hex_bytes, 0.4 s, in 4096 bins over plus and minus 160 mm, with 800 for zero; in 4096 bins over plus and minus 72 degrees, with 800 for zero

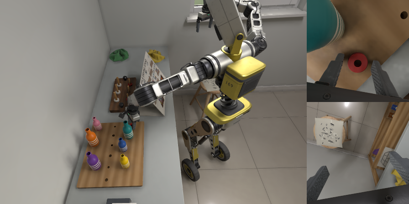R 350 640 1358, 0 100 0, -86 0 -51, 110. L -193 969 719, -17 98 -10, -51 0 86, 50. Base. Camera 1003, -4 73 69, 100 5 0

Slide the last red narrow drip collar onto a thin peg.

8008008008008008000007FE801807800800800E92800800800
